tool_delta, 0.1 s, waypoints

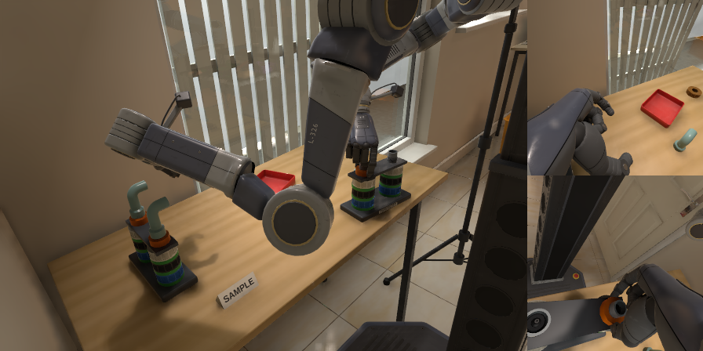R 222 405 764, 0 100 -1, -7 -1 -100, 18, tips 0 23 122, 18 67 124, 6 45 63, -10 43 56, -22 42 51. L -171 331 683, 52 80 31, 51 0 -86, 43, tips 15 -7 120, 15 -86 120, 6 -43 74, -10 -40 66, -21 -39 60. Base. Camera 534, -4 46 89, 100 9 0

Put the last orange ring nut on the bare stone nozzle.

R498498502500500506485t517531491i501473490m500500500r500500500l500500500 L499499500500500500501t500499499m500500499r500500500l499499499 B500500500
